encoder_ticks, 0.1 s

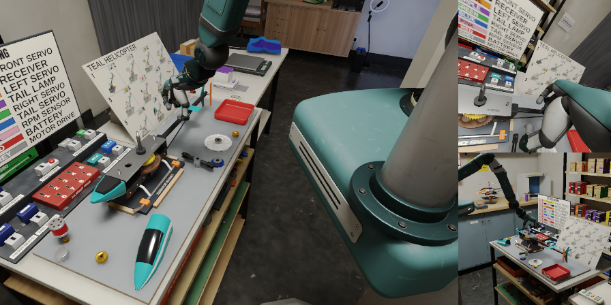R joints -39 51 109 -18 13, 484 372 200, -6 13 -99, 88 47 1, 30, tips 16 16 107, 16 78 108, 7 44 75. Torso joints 873. Base. Camera -188 359 604, 76 -17 -63, -18 -98 5
1605,2624,3292,1843,2200,30,16,16,107,16,78,108,7,44,75,873,0,0,2048

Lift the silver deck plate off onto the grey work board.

1534,2614,3271,1872,2240,29,16,16,107,16,79,107,7,44,75,873,0,0,2048
